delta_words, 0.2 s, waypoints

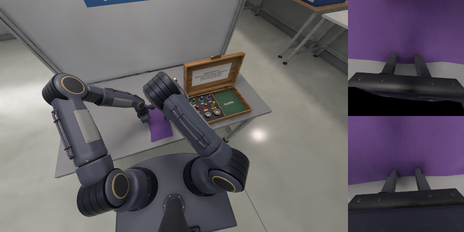R -49 766 433, 0 100 0, -20 0 98, 40. L -173 765 408, 14 99 3, 20 0 -98, 40. Base. Head -9 60. Camera 780, 0 87 50, 100 0 0

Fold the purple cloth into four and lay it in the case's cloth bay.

R down 3 away 1 tipaway 0 close 10 L down 3 tipaway 0 close 10 B500500500
